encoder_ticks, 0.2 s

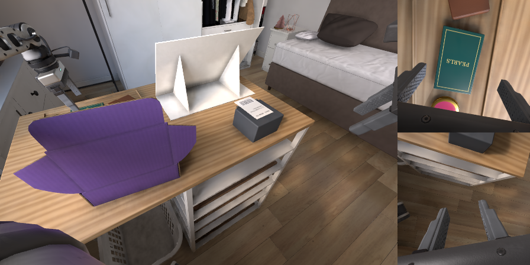R joints 113 52 -98 107 -80 74 -24, 473 -168 1031, 29 24 -93, 95 -19 25, 44. L joints 101 70 -113 40 -68 82 -76, 431 635 903, 13 -12 -98, -69 -72 0, 107. Torso joints 363. Base. Head 22 44. Camera 116 31 1240, 67 27 -69, 38 -93 0
3336,2634,929,3271,1142,2892,1771,44,3196,2842,758,2502,1279,2982,1182,107,363,0,0,2048,2299,2549

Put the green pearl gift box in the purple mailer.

3335,2633,929,3270,1142,2892,1771,44,3134,2818,766,2458,1315,2950,1162,95,363,0,0,2048,2299,2549
